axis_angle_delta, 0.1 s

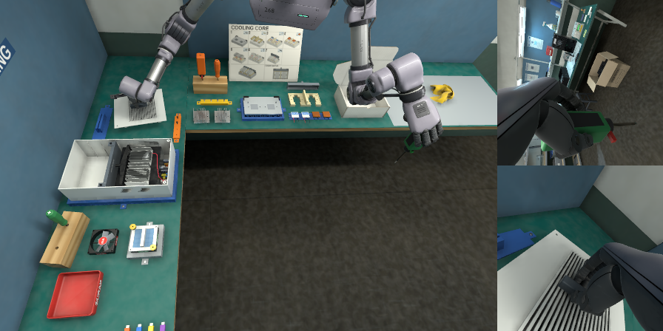R 198 -645 90, 0 -1 -100, -89 -45 0, 9, tips 14 34 124, 21 58 126, 5 59 125, -12 59 122, -30 54 109. L 452 469 459, -15 55 -82, -97 -25 0, 35, tips 14 -22 124, 23 -72 126, 5 -72 125, -13 -72 121, -32 -68 109. Base. Camera 1070 -18 1067, -55 -2 -84, -16 98 8

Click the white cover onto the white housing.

right position: 1.0 0.5 1.9; rotation: 0.02 0.02 1.00 9.6; gripper: 0.0; thumb: 0.9 4.8 -3.2; index: -0.2 -3.0 -1.6; middle: 0.0 -1.5 -0.7; ring: 0.1 -0.9 -0.4; little: 0.0 0.1 0.0
left position: 0.0 0.0 0.1; rotation: 1.00 -0.05 0.03 0.1; gripper: 2.0; thumb: 0.6 -5.2 -2.8; index: -0.2 3.0 -1.1; middle: 0.0 1.7 -0.5; ring: 0.1 0.8 -0.2; little: -0.4 0.3 0.0
base: 0.0 0.0 0.0
